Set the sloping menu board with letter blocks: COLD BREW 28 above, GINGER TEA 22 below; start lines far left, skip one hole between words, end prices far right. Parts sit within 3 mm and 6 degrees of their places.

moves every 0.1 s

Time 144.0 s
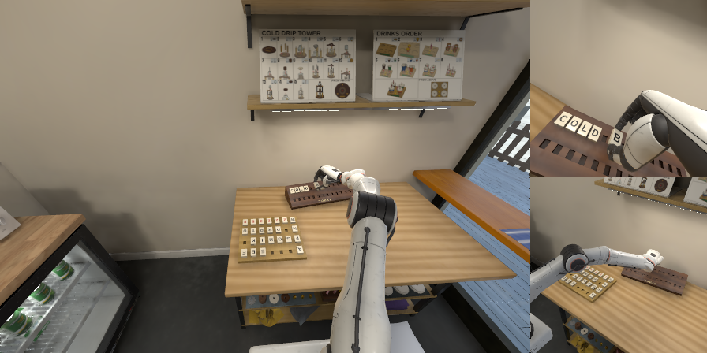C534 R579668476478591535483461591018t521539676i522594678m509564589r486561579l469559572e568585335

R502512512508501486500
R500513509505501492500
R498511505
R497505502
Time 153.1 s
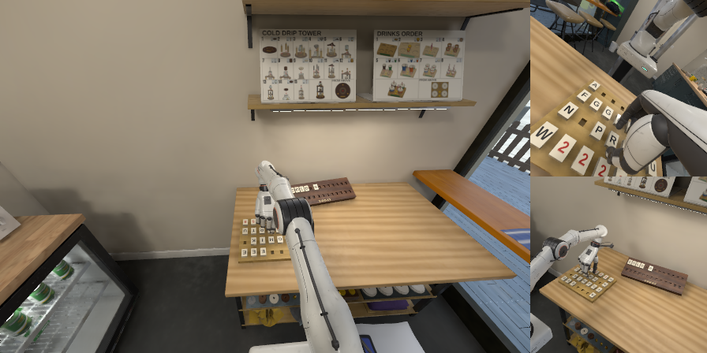C534 R507687409500600498508498400025t521534676i521599678m509562605r486557593l470556584e520598344

R501503499t500504499i500495499m500500499r500500499l500500499
R501507498t500499500i500501500m500500501r500500501l500500501
R501510499m500500501
R501510499
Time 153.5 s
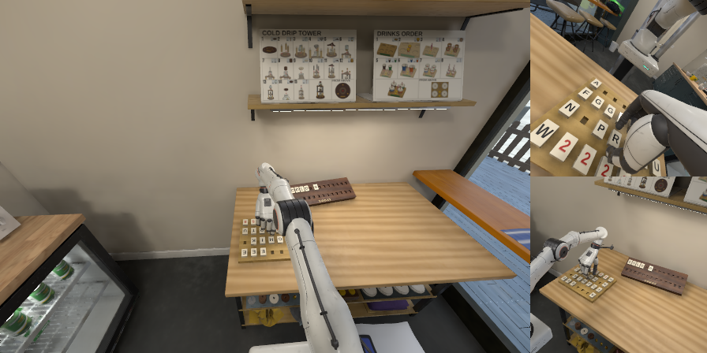C534 R507691409500600498508498400023t522536676i522599678m509562605r486557594l470556585e520600345

R501507499
R501503499
R500502499500500500500t500497501
Rt500496501
hold
Rt499499501i499498500
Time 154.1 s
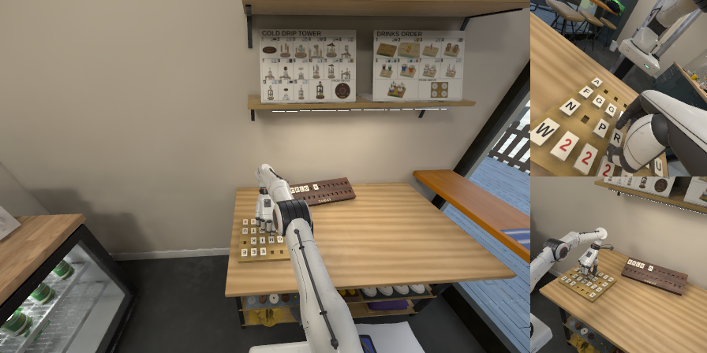C534 R507692409501600498508498400022t522537676i522599678m509562605r486557594l470556585e520600345

Rt500505501i500492500
Rt500509500i500489500
Rt500502500i500497500l500500499
R501503498t500505498i501494498m500500497r500500497l500500497
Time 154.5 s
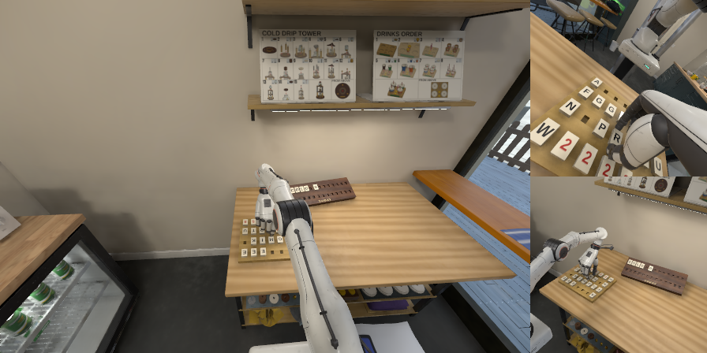C534 R507691409501600498508498400018t522540677i521595679m509562605r486557594l469556585e520600345

Rt501510497i502490497m500499495r500500496l501500496
Rt501511497i502489497m500500495r500500496l501501496
R501500498t501512497i501488497m500500495r500500496l501501496
R501498498m500500495r500500496l501501496
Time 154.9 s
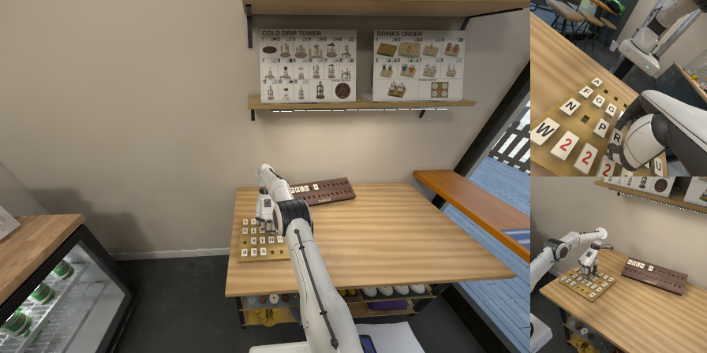C534 R507691409501600498508498400016t522540676i522595678m509562598r486557588l470557579e520600345

R501493498m500500496r500501496l501501497
R501486499m500500496r500501496l500501497
R501475500500499502500m500500496r500501496l500501497
R503469502501496505500m500500496r500501496l500501497
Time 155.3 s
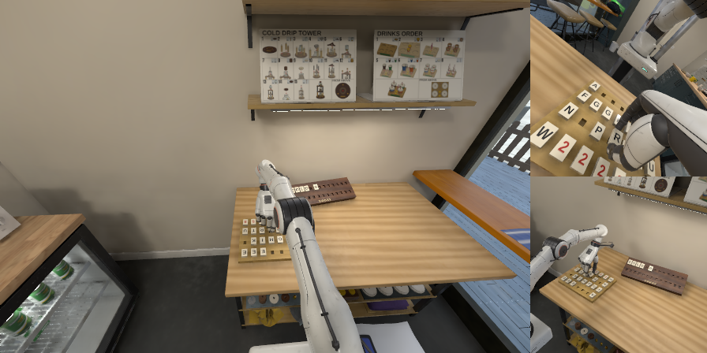C534 R507684409498600498510499400016t522541676i521595678m509562593r486558583l470558575e520597344

R507473507502488514500
R510484512503480523500m500502498r499502498l500501498
R512491516506475529500
R512493518509473531500
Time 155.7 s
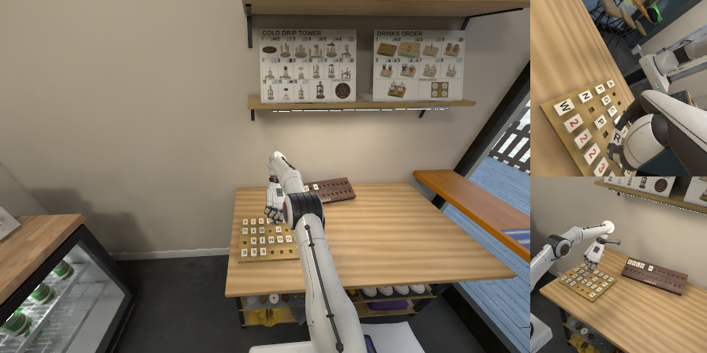C534 R509677414469595499534510406017t522541676i521595678m509563590r486560581l469559573e527592343

R513493519512472530500m500501499r500502498
R512494520514473529500
R512494520516474528500
R513494521518474527500
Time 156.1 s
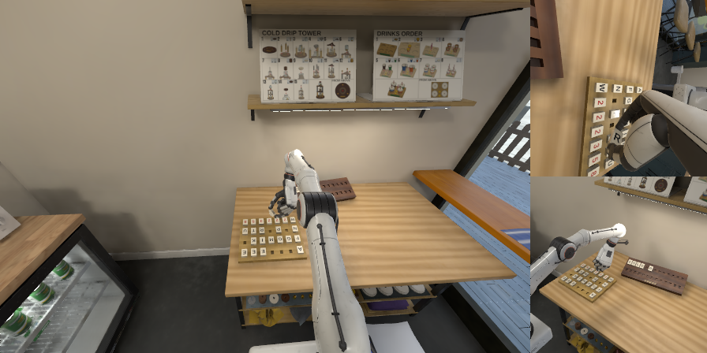C534 R512674423431572493556547431017t522541676i521595678m509564589r486561579l469559572e537592344

R514493522521473525500
R515492523524474524500
R515492522526476522500
R518491523530476521500
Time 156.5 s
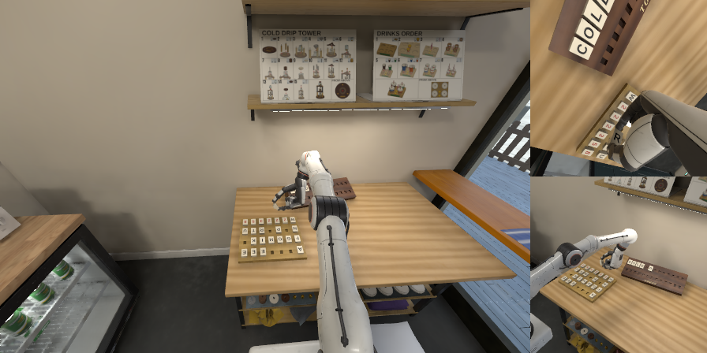C534 R517669433413544478548586484017t522541676i521595678m509564589r486561579l469559572e546597345

R519491524531477518500
R521491525533478515500
R522491525535479512500
R525490526538480510500
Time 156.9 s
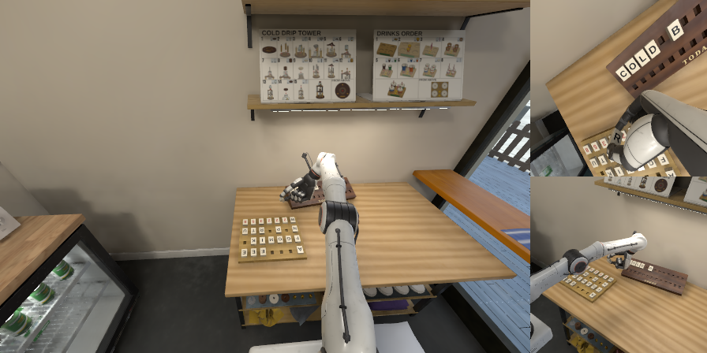C534 R527665443415538465522588542017t522541676i521595678m509564589r486561579l469559572e554603345

R527491527539482506500
R529492527539484502500
R532493527539486498500
R535494528540488495500
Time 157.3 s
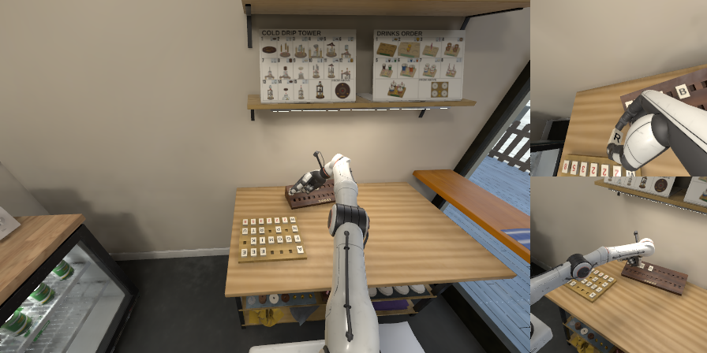C534 R538663453422554467503555583017t522541676i521595678m509564589r486561579l469559572e562605344

R536494527539490491500
R539495527538492487500
R540497526536495484500
R542499524534497481500
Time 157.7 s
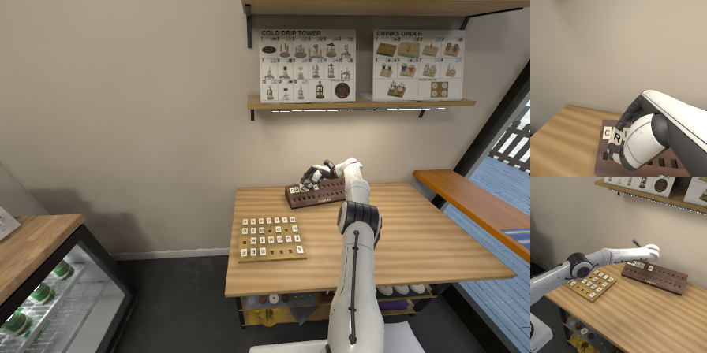C534 R558663468441581498491496600017t522541676i521595678m509564589r486561579l469559572e567600341

R544500522531499477500
R545502520527501475500
R544505518523502474500
R542509515519503475500
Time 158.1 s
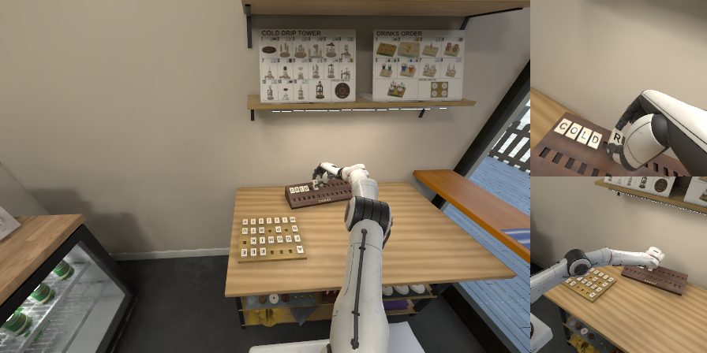C534 R577665477469591527483466593017t522541676i521595678m509564589r486561579l469559572e569592337

R532514510514503480500
R521519506508503486500
R509518504504502493500
R500513504
